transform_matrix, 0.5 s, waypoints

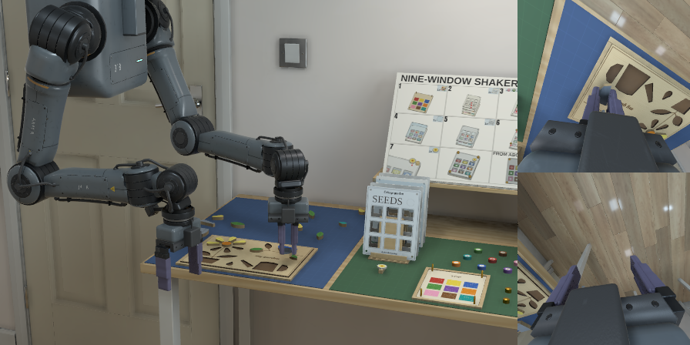R 300 -280 65, 0 0 -100, -34 -94 0, 94. L 483 -19 47, 0 0 -100, -98 -20 0, 18. Base. Camera 835 -1777 720, -23 94 -26, 97 23 0
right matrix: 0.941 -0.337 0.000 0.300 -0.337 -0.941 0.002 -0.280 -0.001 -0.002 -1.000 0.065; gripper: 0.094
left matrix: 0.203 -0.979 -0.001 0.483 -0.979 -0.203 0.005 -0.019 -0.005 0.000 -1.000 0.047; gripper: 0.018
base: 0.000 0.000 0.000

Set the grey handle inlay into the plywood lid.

right matrix: 0.941 -0.337 0.000 0.300 -0.337 -0.941 0.003 -0.280 -0.001 -0.003 -1.000 0.065
left matrix: -0.115 -0.993 0.002 0.480 -0.993 0.115 0.003 -0.053 -0.003 -0.002 -1.000 0.038; gripper: 0.000
